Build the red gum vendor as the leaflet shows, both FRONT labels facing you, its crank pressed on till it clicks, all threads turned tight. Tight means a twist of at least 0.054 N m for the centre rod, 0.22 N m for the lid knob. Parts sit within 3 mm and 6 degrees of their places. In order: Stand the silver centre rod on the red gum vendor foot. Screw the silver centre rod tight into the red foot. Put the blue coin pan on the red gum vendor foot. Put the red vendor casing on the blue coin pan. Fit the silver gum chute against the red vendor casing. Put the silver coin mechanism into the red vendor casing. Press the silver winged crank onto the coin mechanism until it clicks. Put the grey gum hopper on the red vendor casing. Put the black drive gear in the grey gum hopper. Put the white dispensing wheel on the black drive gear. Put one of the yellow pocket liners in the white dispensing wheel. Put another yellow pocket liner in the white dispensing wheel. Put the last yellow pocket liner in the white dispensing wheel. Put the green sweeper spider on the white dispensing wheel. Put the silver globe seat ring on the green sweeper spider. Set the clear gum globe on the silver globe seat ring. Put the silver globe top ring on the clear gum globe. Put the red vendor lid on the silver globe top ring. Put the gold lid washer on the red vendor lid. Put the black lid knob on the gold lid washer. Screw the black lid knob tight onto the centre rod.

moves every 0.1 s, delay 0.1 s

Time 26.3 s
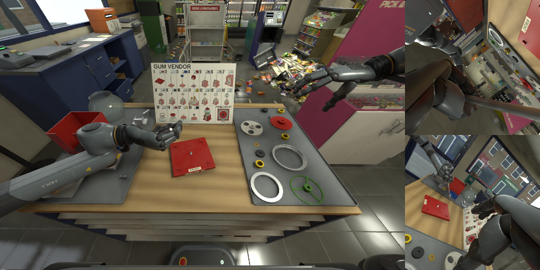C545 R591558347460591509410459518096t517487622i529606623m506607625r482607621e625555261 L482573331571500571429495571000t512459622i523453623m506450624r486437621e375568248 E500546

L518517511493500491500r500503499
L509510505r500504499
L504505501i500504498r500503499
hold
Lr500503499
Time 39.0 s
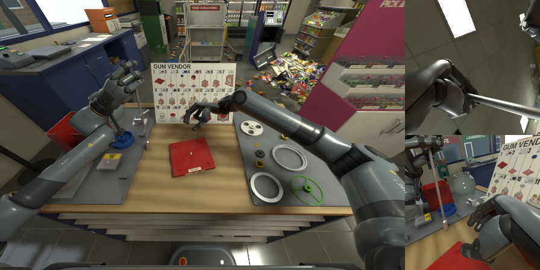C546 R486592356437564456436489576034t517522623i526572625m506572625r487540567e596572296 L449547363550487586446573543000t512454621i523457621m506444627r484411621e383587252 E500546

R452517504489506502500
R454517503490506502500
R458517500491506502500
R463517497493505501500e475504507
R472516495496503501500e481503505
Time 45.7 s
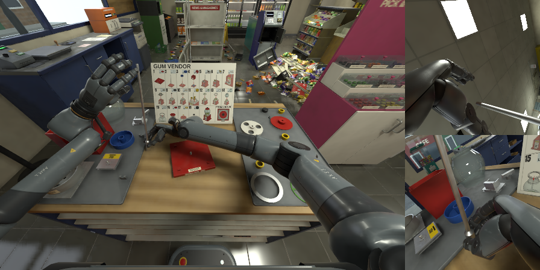C546 R441612349428548450446507584010t517532623i525559624m506558625r486542557e565580305 L442543353550487586446573542096t517513622i529399625m506393625r482393621e380584241 E500546

R500497500505500497500 L473481479
R500495499506500497500 L480485486
R502492499507500497500e505489504 L487490491
R504489499507500496500 L494495496
R507485499506501496500
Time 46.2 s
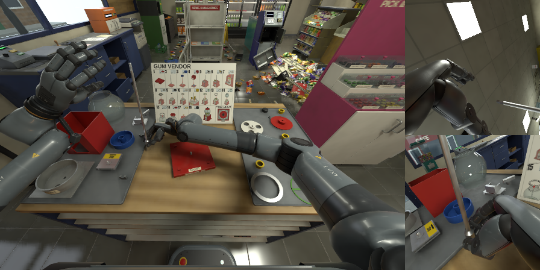C546 R441610348431557455446502584010t517532623i525559624m506558624r486543557e567577306 L430534343550487585446573542096t517513622i529399625m506393625r482393621e377578230 E500546

R510483497505500497500
R514483497505500497500
R520486496504500498500
R525489494502500499500
R530493493
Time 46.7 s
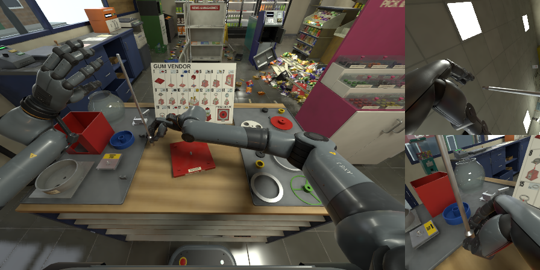C546 R448603347435565461447496584010t518532623i525559624m506558624r486543557e575572306 L430534343550487585446573543096t517513622i529399625m506393625r482393621e377578230 E500546

R533496492500499500500
R535498491
R535498491e530491487
R535498492e531488485
R535499492
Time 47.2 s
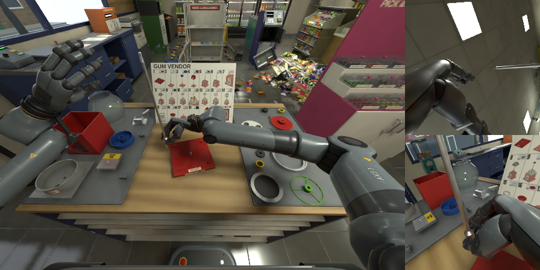C546 R466600343435566462446496584010t518532623i525559624m506558624r486543557e591570299 L430534343550487585446573543096t517513622i529399625m506393625r482393621e377578230 E500546

R534499492
R532498492
R528498493
R524499494
R517499496
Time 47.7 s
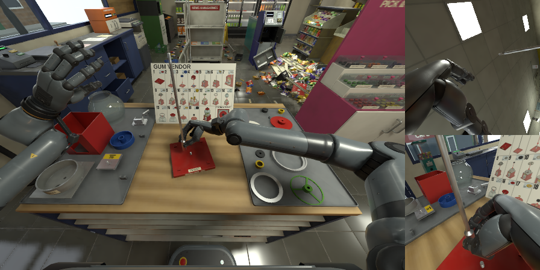C546 R484600339435566462446496584010t518532623i525559624m506558624r486543557e606565290 L429534343550487585446573543096t517513622i529399625m506393625r482393621e377578230 E500546

R510499498
hold
hold
Rt503526490m500486492
hold
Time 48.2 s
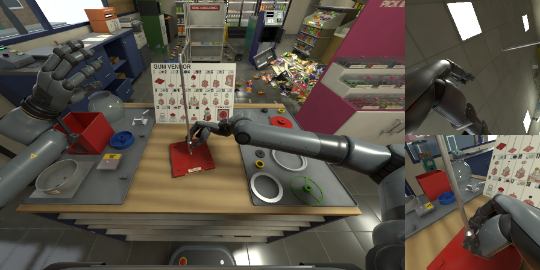C546 R489600338435566462446496584010t518532623i525559624m506558624r486543557e609563286 L430534343550487585446573543096t517513622i529399625m506393625r482393621e377578230 E500546

hold
R501502500501500500500
R501505500501500501500
R500507500502500501500
R500506500502500501500
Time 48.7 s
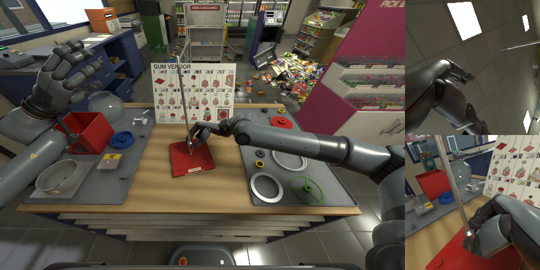C546 R489601338435566462446495584010t518532623i525559624m506557624r486543557e609564286 L430534343550487585446573543096t517513622i529399625m506393625r482393621e377578230 E500546

R500503499
hold
hold
hold
R500503500500500501500
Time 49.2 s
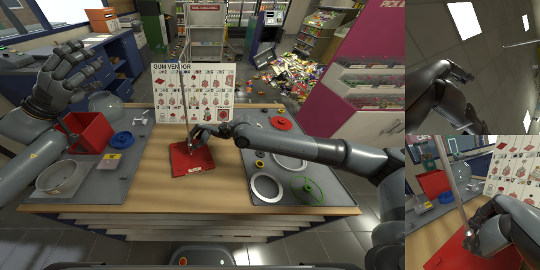C546 R489603338434566463446493584010t518532623i525559624m506557624r486543557e609565286 L430534343550487585446573543096t517513622i529399625m506393625r482393621e377578230 E500546

R500506501
R501504501499500501500
hold
R500499499
hold
